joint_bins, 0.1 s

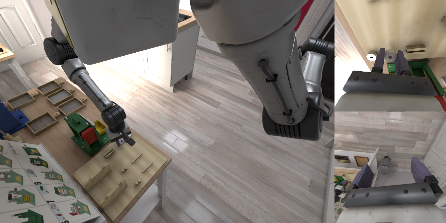R joints 34 20 -29 77 -145 96 -10, 576 -235 314, 3 7 -100, 52 -85 -5, 94. L joints -23 23 -66 90 -14 -61 -16, -24 89 53, 0 0 -100, -100 0 0, 27. Torso joints 692. Base. Camera -111 -393 721, 41 56 -72, 82 -57 3

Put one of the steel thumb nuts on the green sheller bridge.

128 128 128 128 128 128 128 255 118 130 136 146 125 118 143 4 128 128 128 128
